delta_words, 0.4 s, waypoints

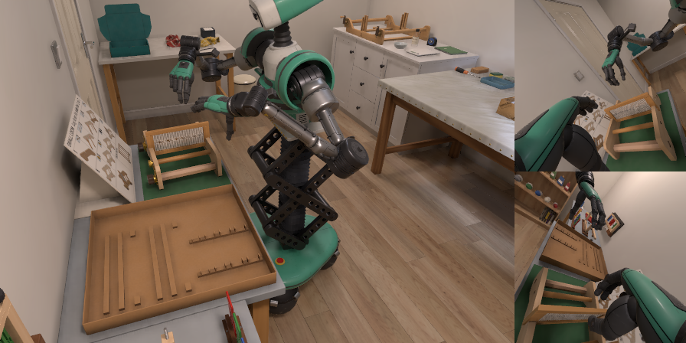R -267 493 1263, -10 97 -22, -7 -22 -97, 34, tips 15 23 124, 24 71 125, 7 72 125, -10 40 66, -21 39 59. L -133 476 1018, -35 88 31, 66 47 -59, 96, tips 15 19 119, 21 -112 120, 4 -113 121, -12 -114 118, -28 -111 97. Base. Camera 750, 0 54 84, 100 0 0

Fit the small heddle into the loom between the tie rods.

R left 4 up 13 away 10 tipnear 3 cw 7 close 1t500500500i499500500m500500500r500500500l500500499 L right 0t500501500i500500500m500500500r500500501l500501500 B500500500
